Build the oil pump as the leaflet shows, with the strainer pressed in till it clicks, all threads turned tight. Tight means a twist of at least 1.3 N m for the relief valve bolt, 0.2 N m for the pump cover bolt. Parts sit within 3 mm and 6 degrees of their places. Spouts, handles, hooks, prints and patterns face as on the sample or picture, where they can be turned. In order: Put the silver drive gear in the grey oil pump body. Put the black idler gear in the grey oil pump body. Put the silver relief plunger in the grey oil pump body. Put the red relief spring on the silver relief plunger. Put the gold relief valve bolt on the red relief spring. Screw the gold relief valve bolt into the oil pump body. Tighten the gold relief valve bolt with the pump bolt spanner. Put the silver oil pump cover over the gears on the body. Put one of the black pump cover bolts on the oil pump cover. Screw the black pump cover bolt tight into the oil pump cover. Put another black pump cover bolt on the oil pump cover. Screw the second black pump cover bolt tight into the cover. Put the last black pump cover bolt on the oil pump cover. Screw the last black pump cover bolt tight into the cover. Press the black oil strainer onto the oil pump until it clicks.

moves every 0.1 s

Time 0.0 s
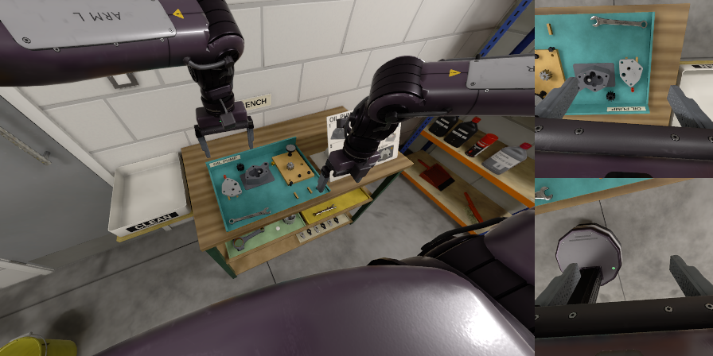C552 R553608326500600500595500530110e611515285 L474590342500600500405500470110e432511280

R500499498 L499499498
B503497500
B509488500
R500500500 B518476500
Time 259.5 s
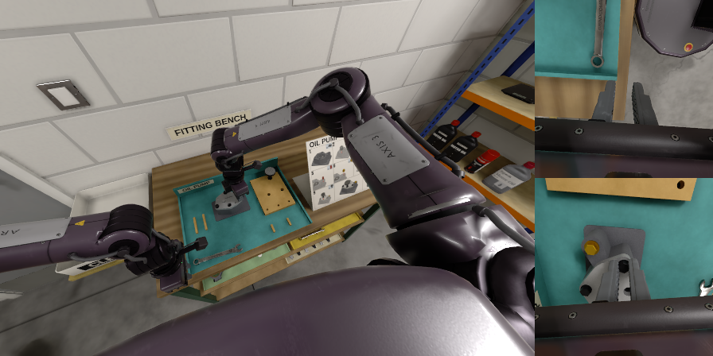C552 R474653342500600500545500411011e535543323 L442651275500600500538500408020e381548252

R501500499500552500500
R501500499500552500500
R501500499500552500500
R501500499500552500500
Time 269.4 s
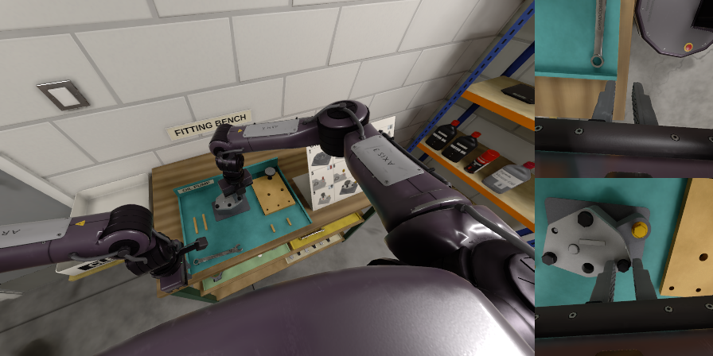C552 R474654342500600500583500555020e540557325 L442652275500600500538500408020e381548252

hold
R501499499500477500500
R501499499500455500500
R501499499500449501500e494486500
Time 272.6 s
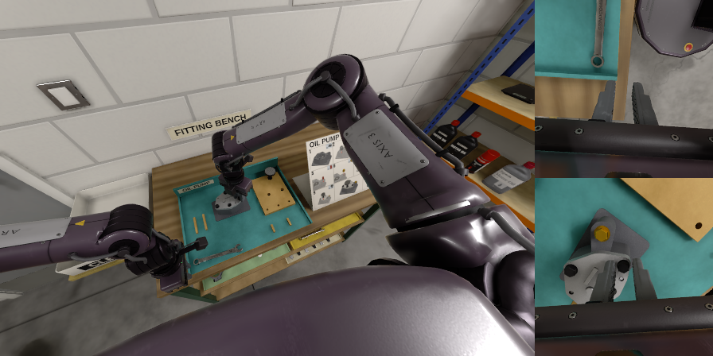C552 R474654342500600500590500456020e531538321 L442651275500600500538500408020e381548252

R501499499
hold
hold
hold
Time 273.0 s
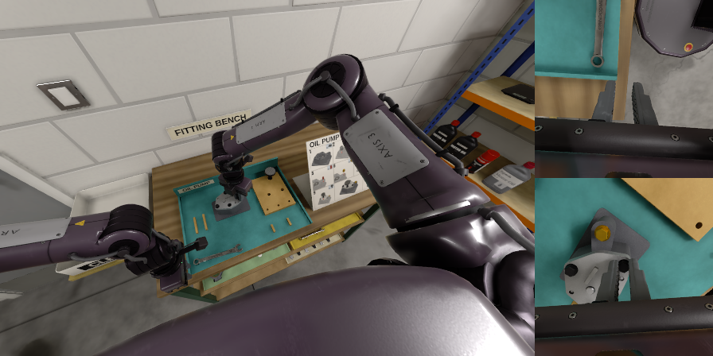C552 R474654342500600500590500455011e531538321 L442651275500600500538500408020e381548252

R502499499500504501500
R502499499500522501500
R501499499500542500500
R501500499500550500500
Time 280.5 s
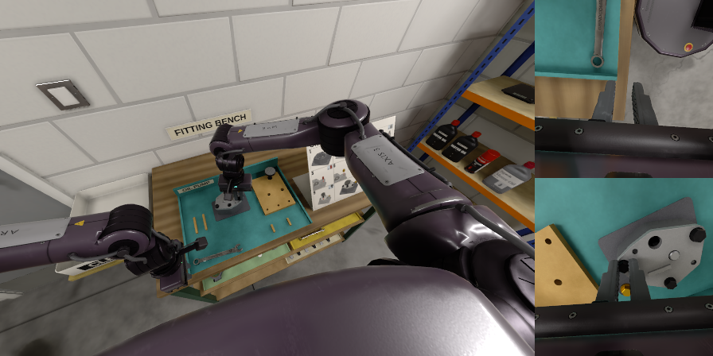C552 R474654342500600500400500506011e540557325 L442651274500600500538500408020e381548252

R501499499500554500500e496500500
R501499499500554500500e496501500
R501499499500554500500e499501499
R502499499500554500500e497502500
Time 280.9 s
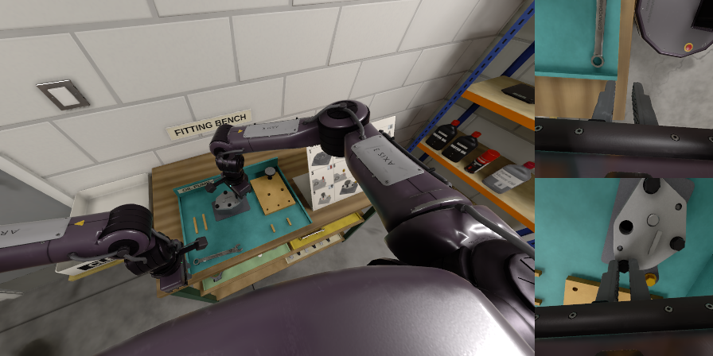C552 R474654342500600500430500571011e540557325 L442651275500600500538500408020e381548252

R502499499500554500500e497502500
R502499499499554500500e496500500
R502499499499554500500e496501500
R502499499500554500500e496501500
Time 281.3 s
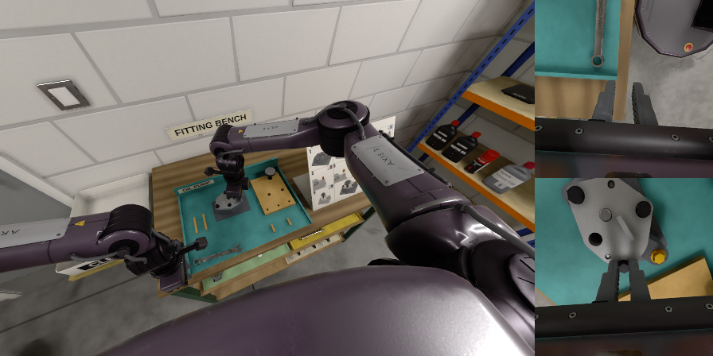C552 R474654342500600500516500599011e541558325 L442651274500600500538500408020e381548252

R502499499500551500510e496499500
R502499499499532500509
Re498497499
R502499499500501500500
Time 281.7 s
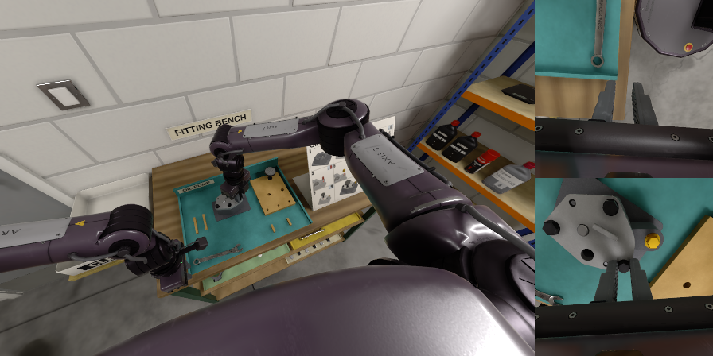C552 R474654342500600500552500585020e540557325 L442652275500600500538500408020e381548252

hold
hold
hold
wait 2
R501499499500477500500
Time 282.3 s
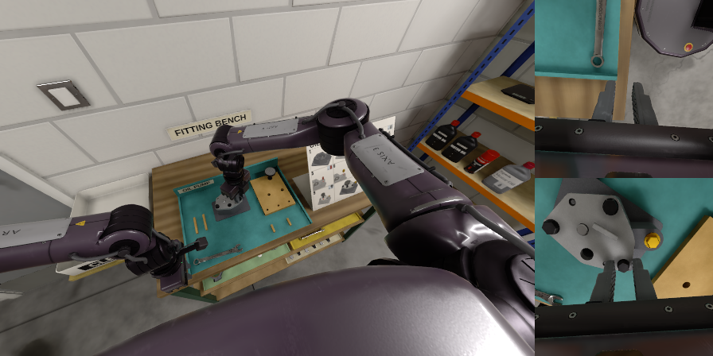C552 R474654342500600500548500588020e540557325 L442652275500600500538500408020e381548252

R501499499500454500500
R501499499500446501500
R501500499500446501500e493484499
R501499500500446500500
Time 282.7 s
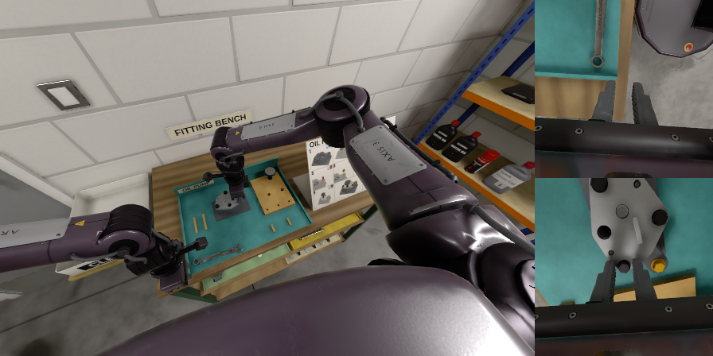C552 R474654342500600500468500595020e538550325 L442651275500600500538500408020e381548252

R501498500500446500500
R501499499500446500500
R502500499501446500500
R502499499500446501500
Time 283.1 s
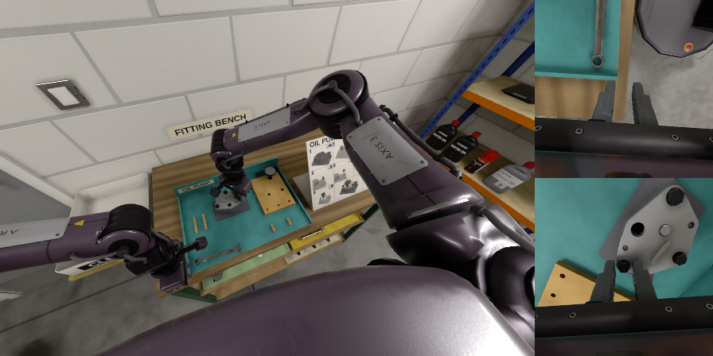C552 R474654342500600500408500540020e534544323 L442651275500600500538500408020e381548252

R501499499500446501500e497496499
R501499499500446500500e499501500
R502500499500446500500e496502499
R501499499500446500500e499502500
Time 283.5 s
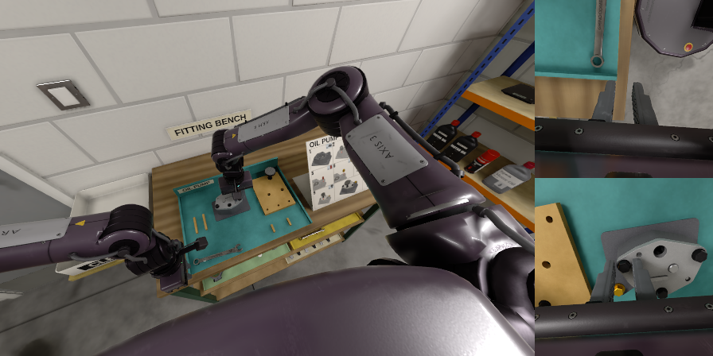C552 R474654342500600500409500458020e534543323 L442651275500600500538500408020e381548252

R501499499500446501500e499502500
R501500499500446501500e499503500
R501499499500446500500e499502500
R502499499500445500500e497500499
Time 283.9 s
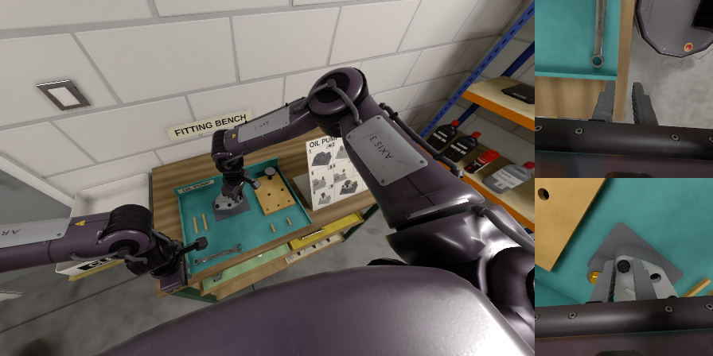C552 R474654342500600499470499405020e534543323 L442651275500600500538500408020e381548252

R501499500500445501500e497500499
R501499499500446501500e499502500
R502499499501450500500e499501500
R502500499501469500500
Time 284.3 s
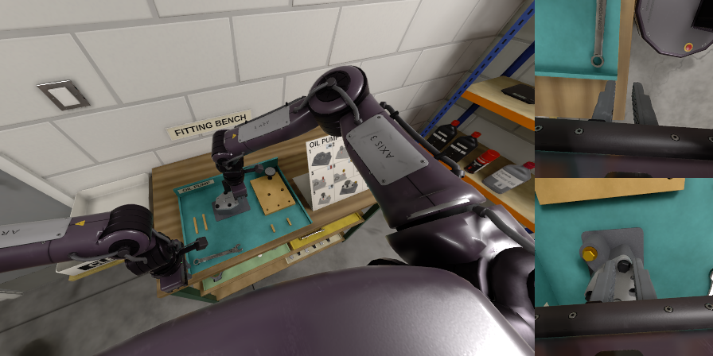C552 R474654342500600500544500410020e534542323 L442651275500600500538500408020e381548252

hold
hold
R501499499500500500480
hold
hold
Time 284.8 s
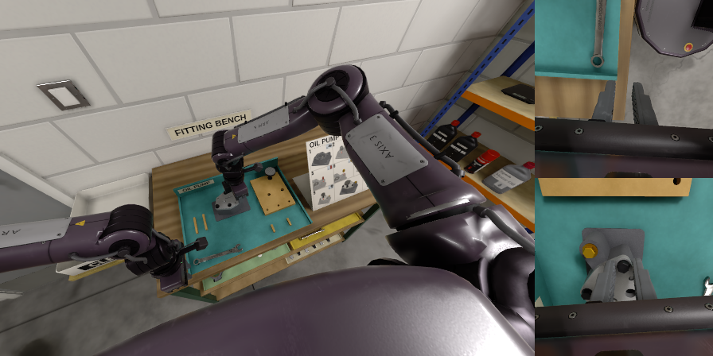C552 R474654342500600500548500412020e533542323 L442652275500600500538500408020e381548252

hold
R501499499
hold
R501499499500504500500
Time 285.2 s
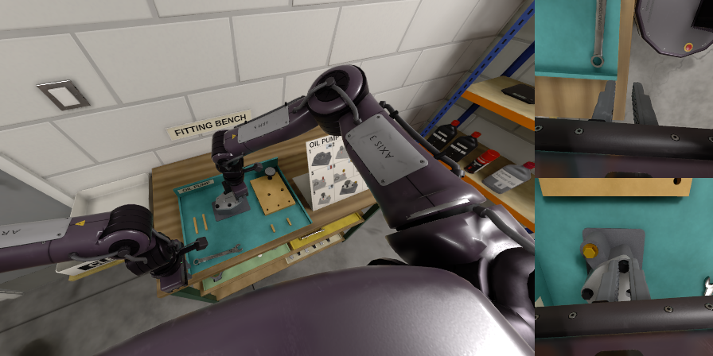C552 R474654342500600500547500412011e533542323 L442651275500600500538500408020e381548252

R501499499500523500500
R501499499500542500500
R501499499500551500500
R501499499500553500500
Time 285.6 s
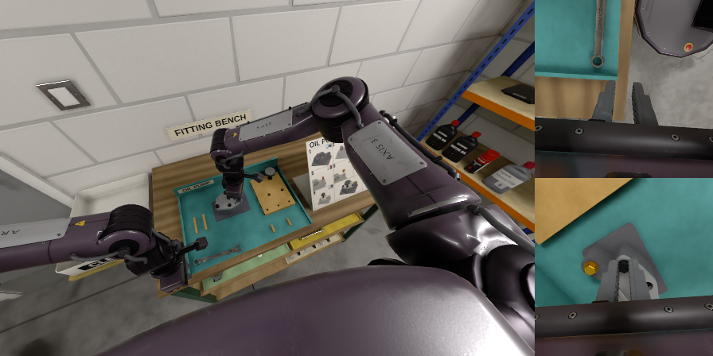C552 R474654341500600500495500400011e536547324 L442651274500600500538500408020e381548252

R501499499500553500500
R501499499500552500500
R501499499500552500500
R501499499500553500500
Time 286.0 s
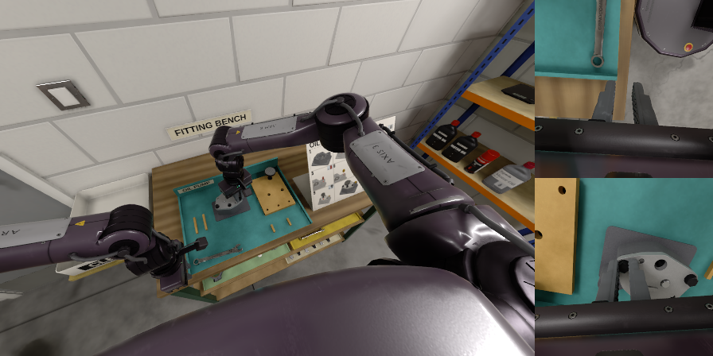C552 R474654341500600500424500435011e539554325 L442651274500600500538500408020e381548252

R501499499500553500500e503512499
R501499499500552500500
R501499499500552500500e500504499
R501500499500553500500e498497499
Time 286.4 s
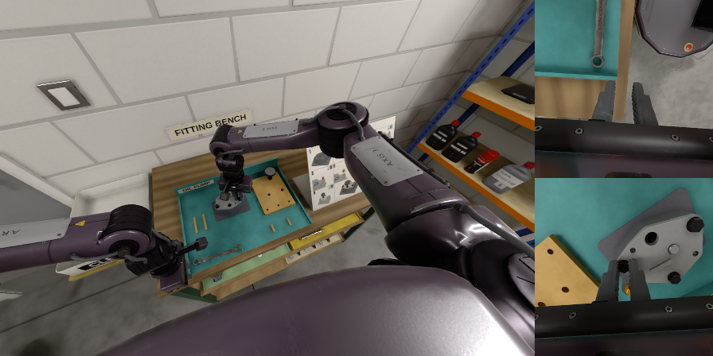C552 R474655341500600500402500520011e540558325 L442652274500600500538500408020e381548252

R501500499500553500500
R501501499500552500500e499502499
R501502499500552500500
R501503499500552500500e499503499
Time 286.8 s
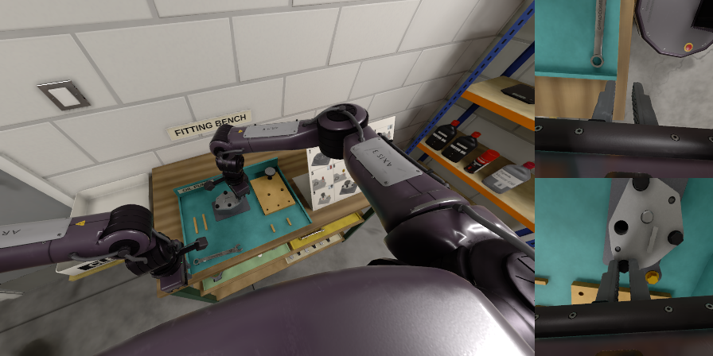C552 R473655342500600500439500579011e540559325 L442652275500600500538500408020e381548253

R502503499500548500500e496501500
R502504499500542500500e496500500
R502505499500535500500e496502500
R502506499500529500500
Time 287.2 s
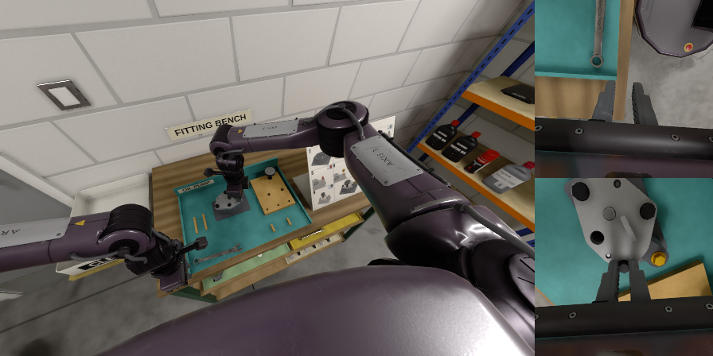C552 R473654342500600500499500600011e540558325 L442651275500600500538500408020e381548253

R502506499500522500500
R502507499500516500500
R502507499500510500500
hold
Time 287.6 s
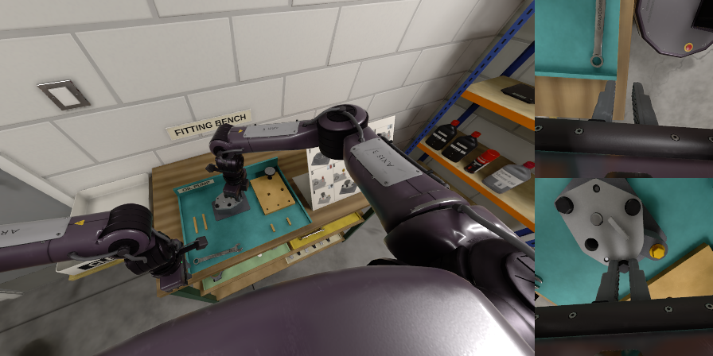C552 R473654342500600501523500597011e540560325 L442651275500600500538500408020e381548253

hold
R502503499499500500500
R502500499499498500511e497495500
hold
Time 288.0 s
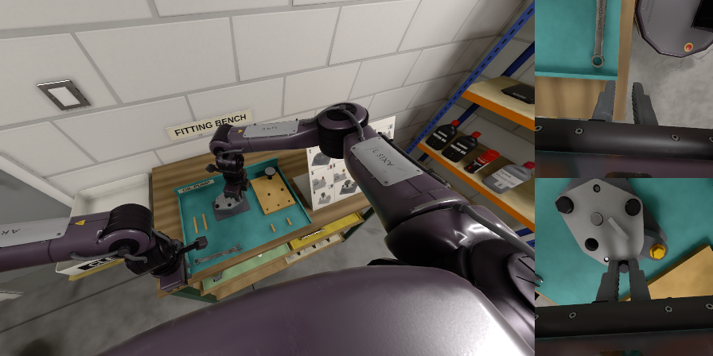C552 R474655342500600500522500598011e540559325 L442651275500600500538500408020e381548252

R502499499
R502499499500499500500
hold
hold
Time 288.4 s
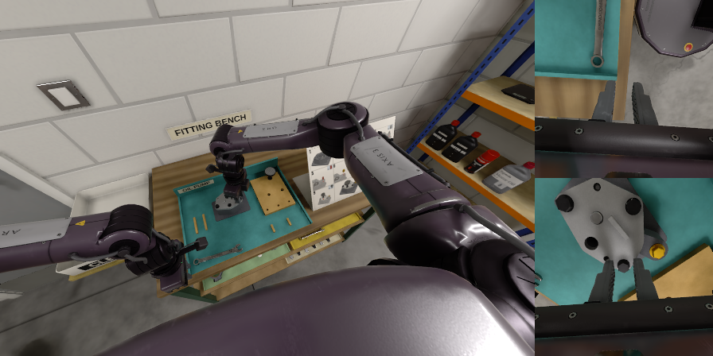C552 R474655342500600500521500598022e540558325 L442651274500600500538500408020e381548252

R501498499
R501491499e499491500
R502483500500499500540e498483501
R505473504500496500540e502477502
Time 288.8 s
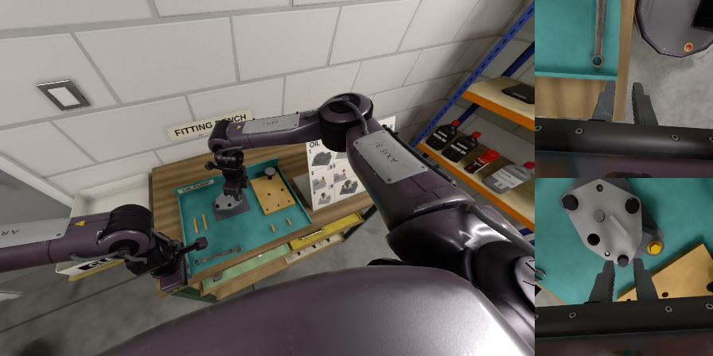C552 R474651342500600500520500598022e540554325 L442651274500600500538500408020e381548252

R510469509500491500540e506470501
R519476519500481500540e509472500
R527487528500473500540
R530495531500470500540
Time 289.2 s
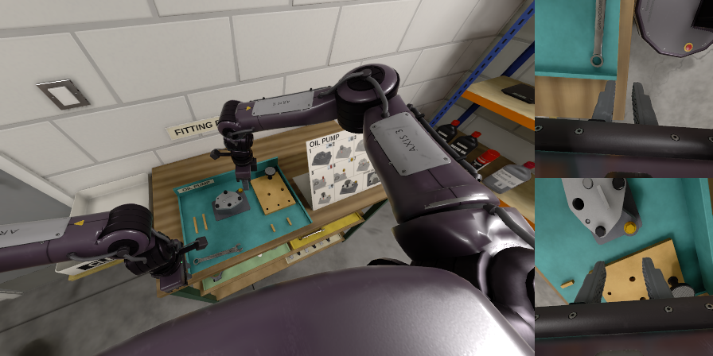C552 R483640352500600500487500599051e545542326 L442651275500600500538500408020e381548252

R530498532500470501500
R529500531500470500500
R529500531500469500500
R529501531500469500500
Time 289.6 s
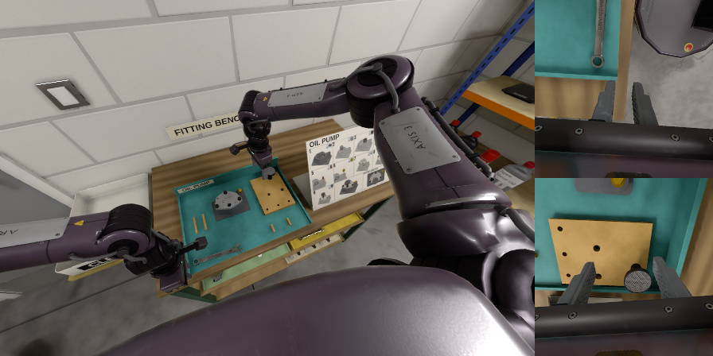C552 R494640365500600499449501586070e550539325 L442651274500600500538500408020e381548252

R528504530501471500500e500505501
R523511524501476500500e499515502
R517518516500483500500e498520503
R509517508500491500500
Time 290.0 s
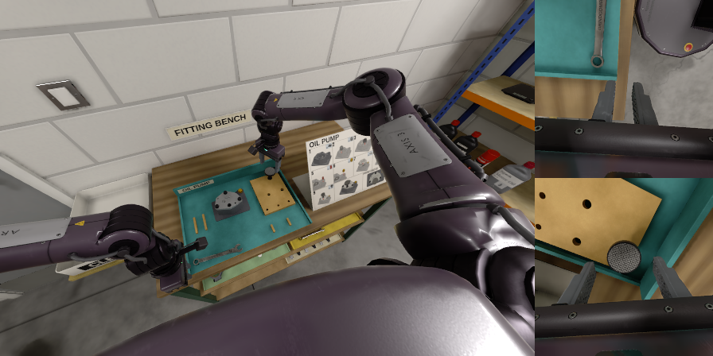C553 R504647376500600499420500561070e550545326 L442652274500600500538500408020e381548252

R504512502501497500500
R501506498501499500500
hold
hold
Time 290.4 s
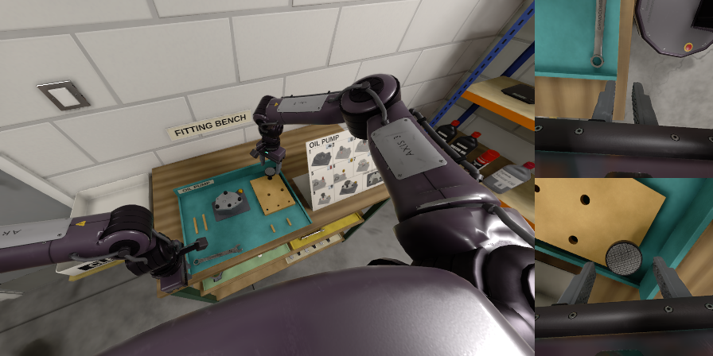C552 R504649377500600500419500559070e550547326 L442652274500600500538500408020e381548252

hold
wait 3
R500499498
hold
hold
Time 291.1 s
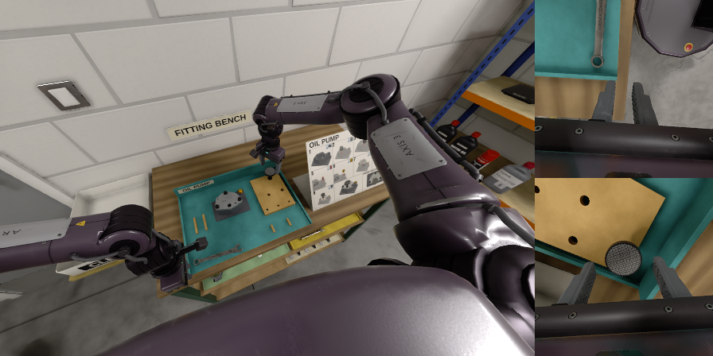C552 R504649377500600500419500559070e550547326 L442652274500600500538500408020e381548252

hold
R501510499
R501519498e494520501
R501517498
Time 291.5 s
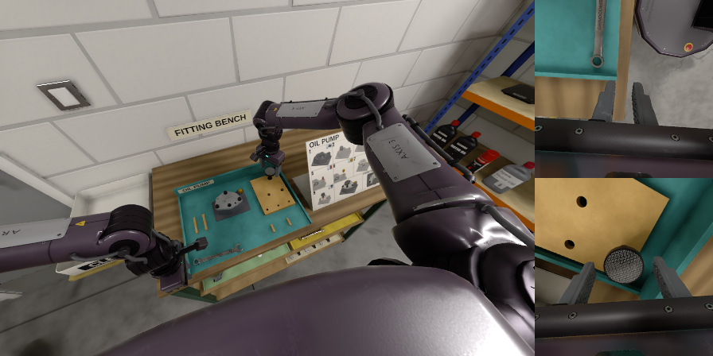C552 R504654376500600500419500559070e549550326 L442651274500600500538500408020e381548252

R501509499
R501503499
hold
hold
R501499499500500500460
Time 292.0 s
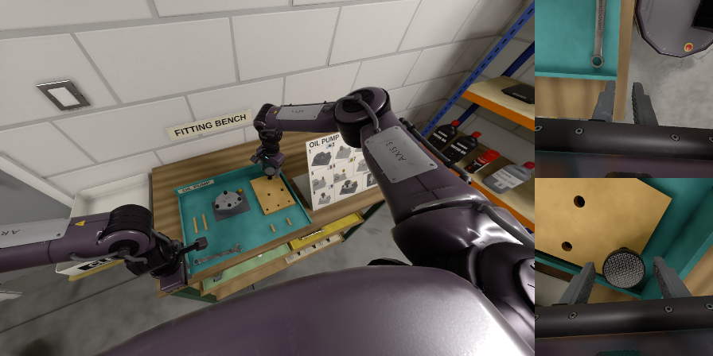C552 R504656377500600500419500559070e549552326 L442651274500600500538500408020e381548252

R501499499500500500460
R500500498500500500460
hold
R501499499500500500460
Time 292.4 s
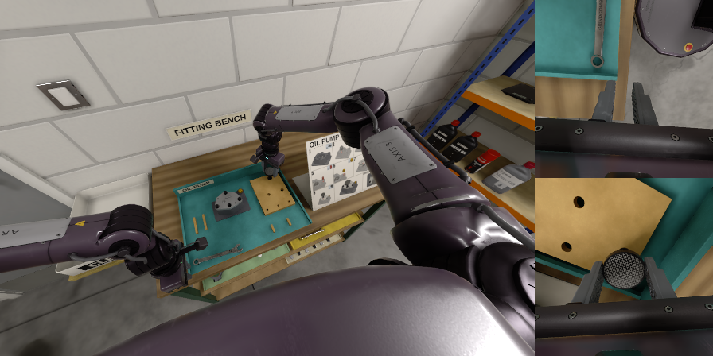C552 R504656377500600500419500559048e549552326 L442651274500600500538500408020e381548252

R501498499500500500490
R501499499500500500490
R501499499500500500490
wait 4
R501489498
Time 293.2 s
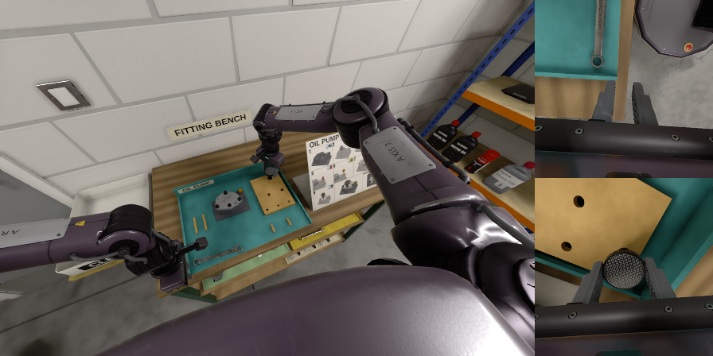C552 R504656376500600500419501559048e548552326 L442651274500600500538500408020e381548252

R501479498
R498468496500498500500
R493462491500496500500
R484464480500490500500
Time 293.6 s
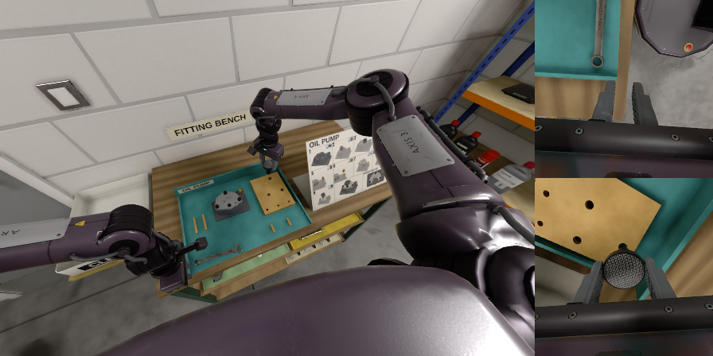C553 R501642374500600500417500555048e552545326 L442651274500600500538500408020e381548252

R474472470500483500500
R467484464500479500500
R464494461499478500500
R463499460499478500500
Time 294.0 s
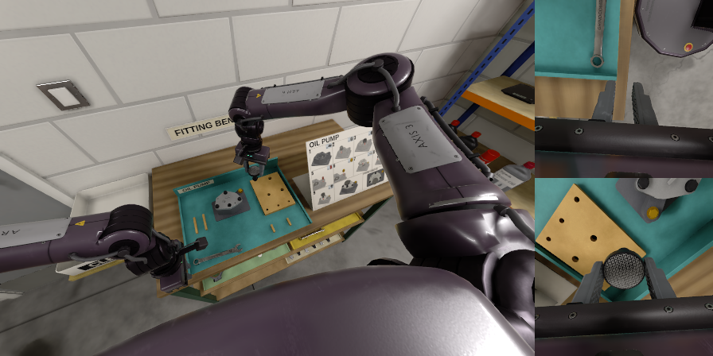C552 R486636358500600500403500526048e548539325 L442651274500600500538500408020e381548252

R462499460500477500500e475495496
R463499460500477501500e471493494
R465500461500478501500e473497494
R470503466500481500500e474502494
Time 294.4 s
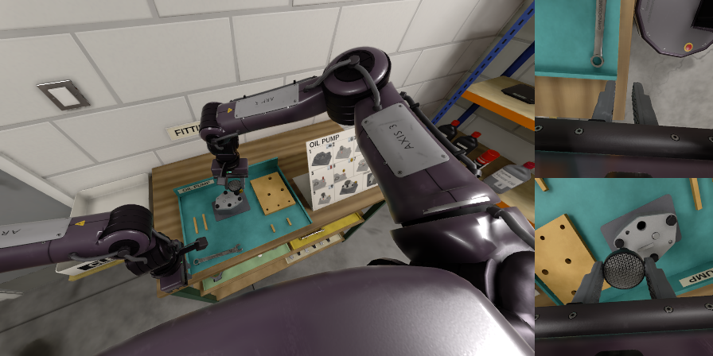C552 R470636341500600500400500491048e538536323 L442651274500600500538500408020e381548252

R476505474500485500500e476504494
R486507484500491501500e484505496
R495508492500496501500
R500505497
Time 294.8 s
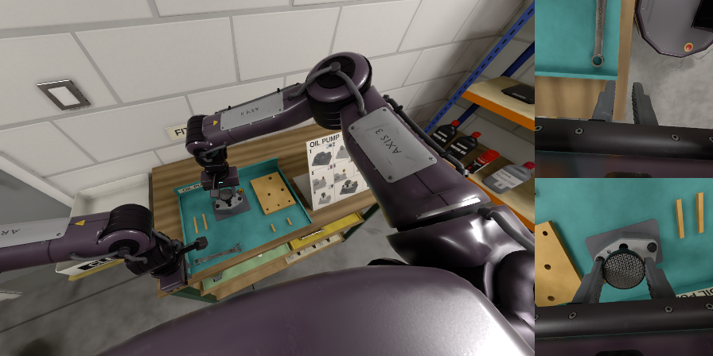C552 R464640335500600500402500479048e531537321 L442651275500600500538500408020e381548253

R501501499
R501499499500500500500
hold
hold
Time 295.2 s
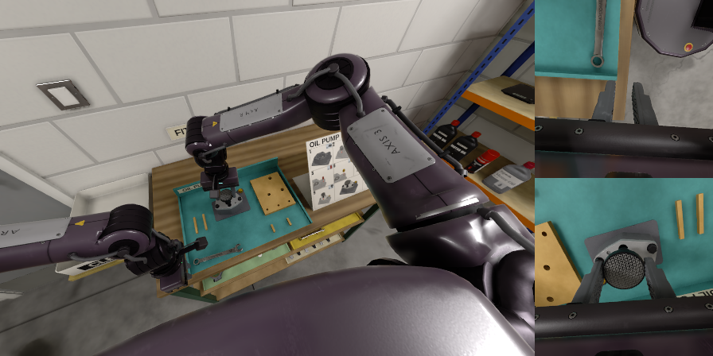C552 R464640335500600500402500479048e531538321 L442651275500600500538500408020e381548252

R502501499500499500500
R502503499
R502504498
R501504499
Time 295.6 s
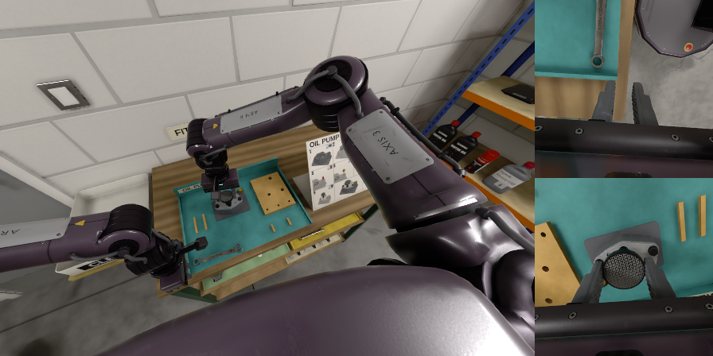C552 R464641334500600500402500478048e530538321 L442651275500600500538500408020e381548252

R501504499
R501504499
R501504499
R501504499
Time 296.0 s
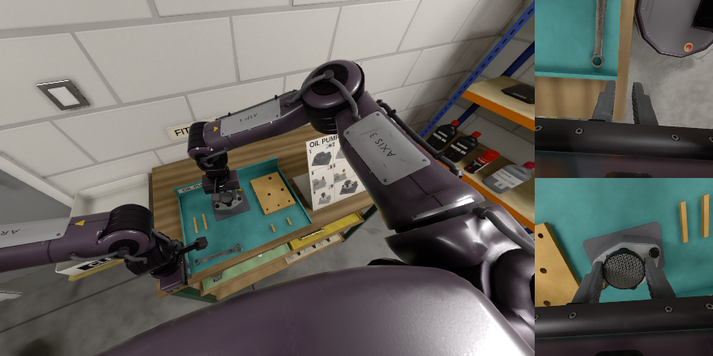C552 R464644335500600500402500478048e530540321 L442651275500600500538500408020e381548252

R501504499
R501502499
hold
hold
R501503499
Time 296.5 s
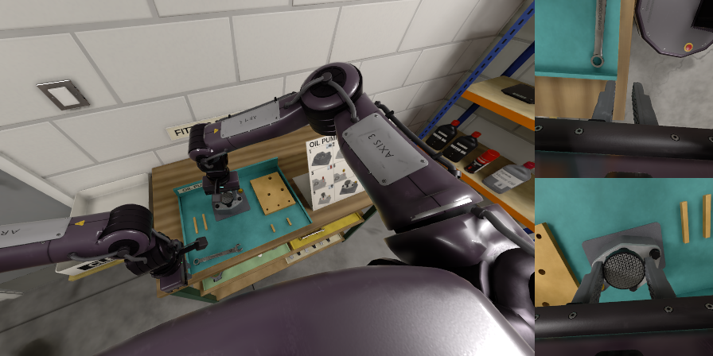C552 R464645335500600500402500478048e529541321 L442651275500600500538500408020e381548252

R501505499
R501508499
R501510499
R501512499
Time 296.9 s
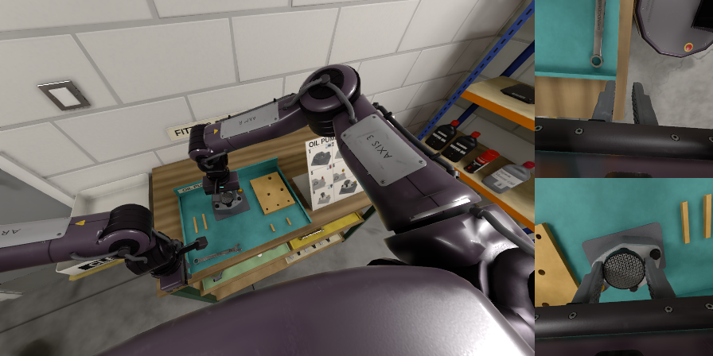C552 R464645336500600500402500478048e528541322 L442651275500600500538500408020e380548253

R501515499
R501516499
R501517499
hold
hold
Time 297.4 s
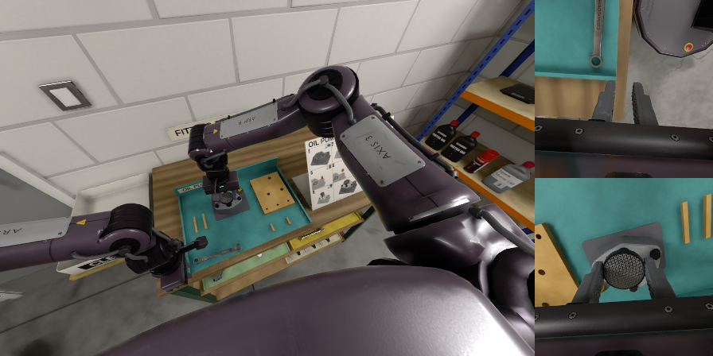C552 R463645336500600500402500478048e528542323 L441651276500600500538500408020e380548254

R501513499
R501509498
R501505498
R501501498
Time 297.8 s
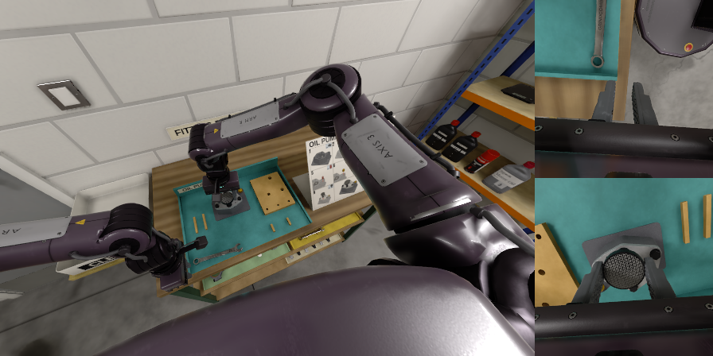C552 R464645335500600500402500478048e529541322 L442651275500600500538500408020e381548253

R501499498
R501497499
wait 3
R501499499500500500522
hold
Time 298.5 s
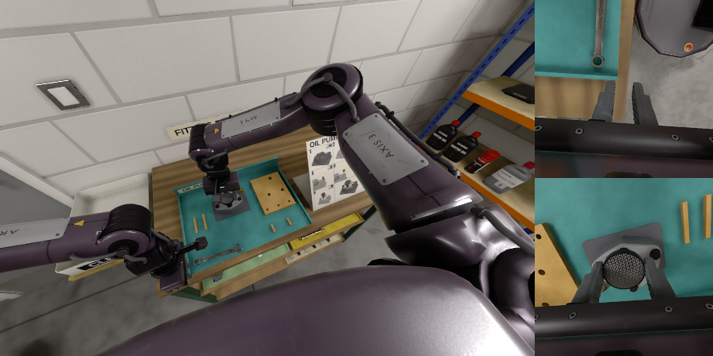C552 R464645334500600500402500478048e530541321 L442651274500600500538500408020e381548252

hold
hold
hold
hold
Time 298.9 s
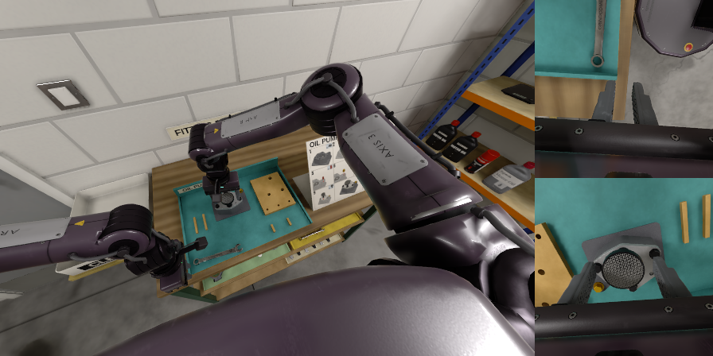C552 R464645335500600500402500478070e530541321 L442651275500600500538500408020e381548252

R502498499
R502491499
R503484498
R513479497
